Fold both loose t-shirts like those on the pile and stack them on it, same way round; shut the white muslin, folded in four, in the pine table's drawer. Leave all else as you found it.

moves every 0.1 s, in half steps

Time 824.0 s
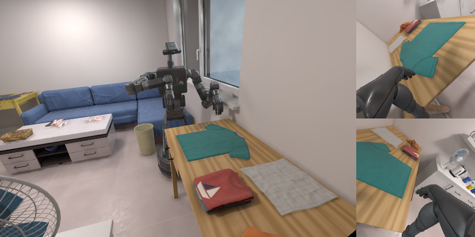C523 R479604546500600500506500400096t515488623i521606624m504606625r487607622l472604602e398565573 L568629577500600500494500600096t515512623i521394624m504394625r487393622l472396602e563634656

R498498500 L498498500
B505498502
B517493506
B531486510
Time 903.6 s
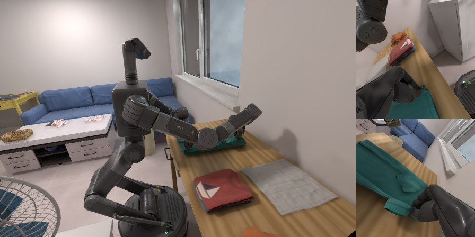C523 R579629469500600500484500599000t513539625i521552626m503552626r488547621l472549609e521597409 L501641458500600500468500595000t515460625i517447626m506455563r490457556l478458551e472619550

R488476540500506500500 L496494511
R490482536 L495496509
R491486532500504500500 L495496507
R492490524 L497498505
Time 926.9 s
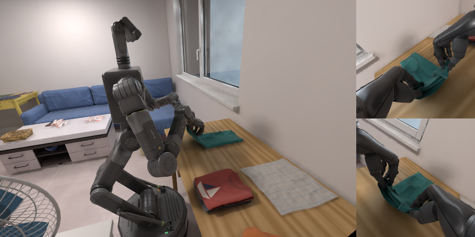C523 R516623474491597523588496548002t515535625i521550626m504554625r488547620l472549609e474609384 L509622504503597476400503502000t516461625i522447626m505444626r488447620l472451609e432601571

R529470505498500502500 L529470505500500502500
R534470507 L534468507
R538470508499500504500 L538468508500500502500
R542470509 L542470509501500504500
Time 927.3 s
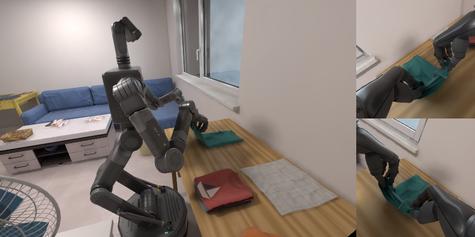C523 R522617476490597522588498548002t515535625i521550626m504554625r489547620l472549609e482607387 L515616505501597476400502502000t516461625i522447626m505444626r488447620l472451609e439599571

R546474511498500502500 L546474511
R550478510498500502500 L551480512501500504500
R555482511499500504500 L555484511499500504500
R557486513499500504500 L559486513499500504500e546480495
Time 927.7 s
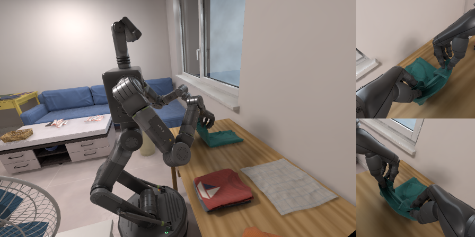C523 R532612478487597521588501548002t515535625i521550626m504554625r489547620l472549609e490603393 L526612507498597476400499503000t516461626i522447626m505444626r488447620l472451609e449597569

R561490512497500505500 L561488514501500504500
R565490514 L563490514501500504500
R567494514497500505500 L565494514501500506500
R565498514497500505500 L565498514501500506500
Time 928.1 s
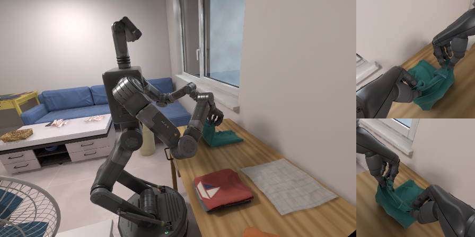C523 R545611481484597519588505548001t515535625i521550626m504554625r489546620l472549609e498599399 L538611510494597476400495503000t516461626i522447626m505444626r488447620l472451609e458593567

R563506512497500505500 L565506512501500506500
R563514512499500504500 L563514512501500504500
R559520513499500504500 L559520513501500504500
R559524513497500505500 L557524513501500504500
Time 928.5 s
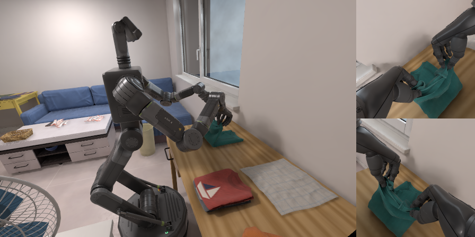C523 R558614484480596517587509548001t515535625i521550626m504554625r489546620l472549609e503594405 L552614513490597476400491503000t516461625i522447626m505444626r488447620l472451609e467590563

R555528511497500505500 L555526511501500506500
R551528512 L553528512
R546530511498500502500 L548530510501500504500
R544530509498500502500 L542532509501498504500
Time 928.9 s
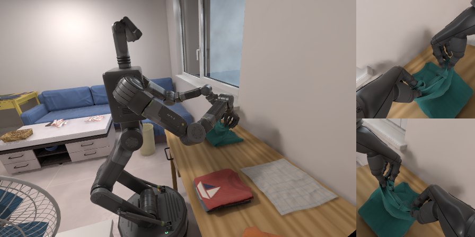C523 R569620487477596515587513548001t515535625i521550625m504554625r489546620l472549609e507590412 L563620516486596476401487503000t516461625i522447626m505444626r488447620l472451609e474587557

R540532508498500502500 L540530508501498504500
R536532508498502502500 L535532506
R532532507498502502500 L533530505500500502500
R527530506498500502500 L527532506
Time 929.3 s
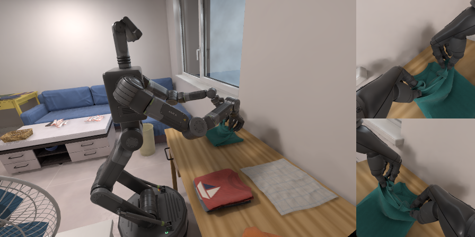C523 R577627489475596514587516547001t514535625i521550625m504554625r489546620l472549609e510586418 L571627517484596476401484503000t516461625i522447626m505444626r488447620l472451609e479585552

R523528504 L523528504500500502500
R519524503498500500500 L519524503
R511514502 L511514502
hold
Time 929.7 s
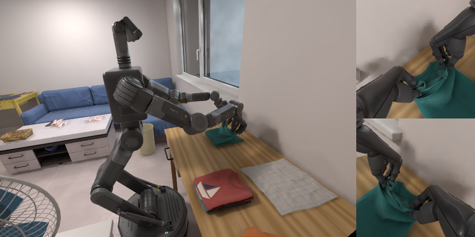C523 R581632490473595513586518547001t514535625i521550625m504554625r489546620l472549609e511583423 L575632518482595476402482503000t516461625i522447626m505444626r488447620l472451609e482583548

hold
L498496498
hold
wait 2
R498496498 L496496501
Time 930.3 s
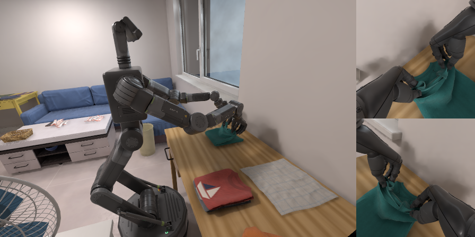C523 R581632490474596513587517547001t514535625i521550625m504554625r489546620l472549609e511583423 L575632518483596476402483503000t516461625i522447626m505444626r488447620l472451609e482584548

L496494501
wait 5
L498498498
hold
hold
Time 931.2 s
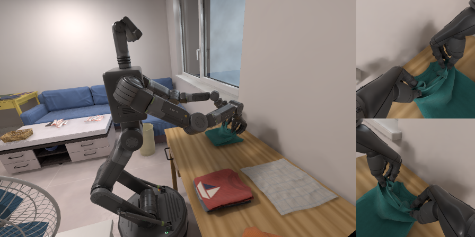C523 R581632490474596513587517547001t514535625i521550625m504554625r489546620l472549609e511584423 L575632518483596476402483503000t516461625i522447626m505444626r488447620l472451609e482584548

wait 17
R504502499500500502500 L504502501500500502500
R510508500499500504500 L511508502501500504500
R517512503 L517512503501500506500
R519516503498500502500 L519516505
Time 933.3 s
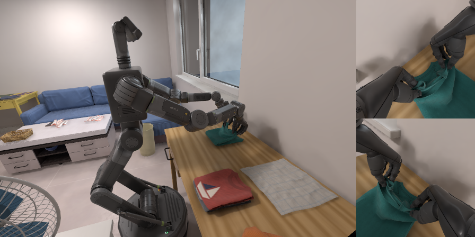C523 R583634490472595513586519547001t514535625i521550625m504554625r489546620l472549609e513580427 L577634519480595476402480503000t516461625i522447626m505444626r488447620l472451609e485581545

R518520501498500502500 L519518505500500502500
R516518499 L515520506
R512518502 L511518504
R508516499 L507516503
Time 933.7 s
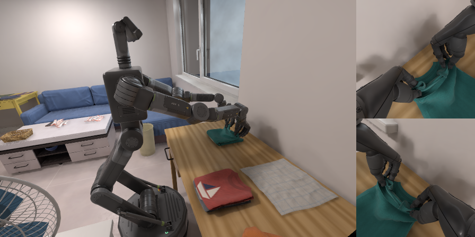C523 R587639491470595512586521547001t514535625i521550625m504554625r489546620l472549609e514573434 L580638520479595476402479503000t516461625i522447626m505444626r488447620l472451609e489577540

R504508497 L504508501
hold
hold
hold
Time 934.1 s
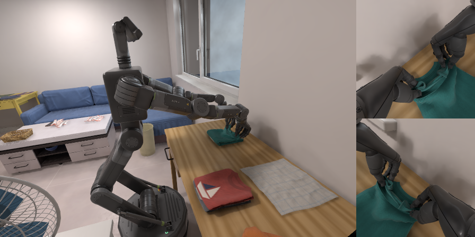C523 R588640491471595512586521547001t514535625i521550625m504554625r489546620l472549609e515570437 L581640520479595476402479503000t516461625i522447626m505444626r488447620l472451609e490576538

L496498501
hold
hold
L494498501
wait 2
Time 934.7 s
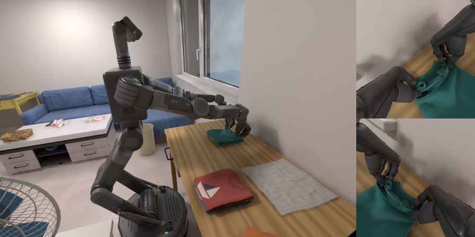C523 R588640491471595512586521547001t514535625i521550625m504554625r489546620l472549609e515570437 L581640520479595476402479503000t516461625i522447626m505444626r488447620l472451609e490577539

hold
R500496500501500496500t504534484r500501500 L500498500499500496500t503466483i497520491
R502498502503500493500t503524490i499490495m500499498r499506501l499505501e502508486 L504498499501500494500t502477489i498511495m499503497r500496501l499495501
R504498501505500491500t501503497i500509501m500509500r499514502l499514501e501510482 L506498499500500490500t500499497i499495499m499493499r500488502l498485501
